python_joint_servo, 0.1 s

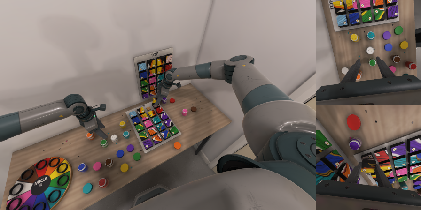R joints 76 43 -105 78 -82 45 -35, 698 -260 897, 16 34 -93, -90 43 0, 49. L joints 74 35 -96 106 -106 73 -12, 558 128 944, 1 -10 -99, -100 -10 0, 62. Torso joints 864. Base. Camera 128 -31 1584, 59 -25 -77, -39 -92 0
right.servo_j([1.332, 0.742, -1.841, 1.359, -1.423, 0.782, -0.607])
right.gripper.move(0.049)
left.servo_j([1.297, 0.616, -1.679, 1.851, -1.850, 1.279, -0.203])
left.gripper.move(0.062)
torso.move(0.864)
base.move(0.000, 0.000, 0.000)

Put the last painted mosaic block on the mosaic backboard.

right.servo_j([1.294, 0.637, -1.764, 1.223, -1.294, 0.939, -1.071])
right.gripper.move(0.039)
